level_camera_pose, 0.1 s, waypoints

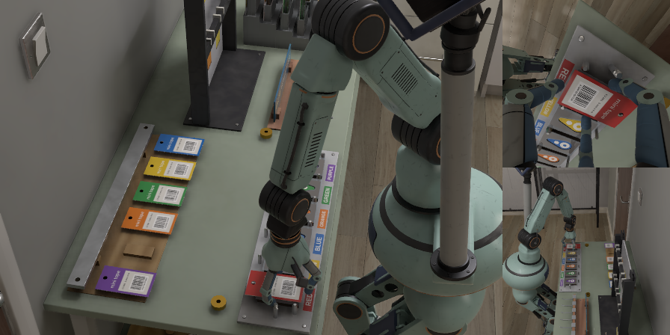R 69 1279 1004, 4 100 0, -98 4 19, 76, tips 0 -46 147, 40 23 147, -40 23 147. Base. Camera 2121, 0 68 73, 100 0 0
R517820501504600500402504519076t500500500i500500500m500500500 B500500500

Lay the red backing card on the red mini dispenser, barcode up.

R517819501504600500402504519085t500495500i504502500m496503500 B501500500
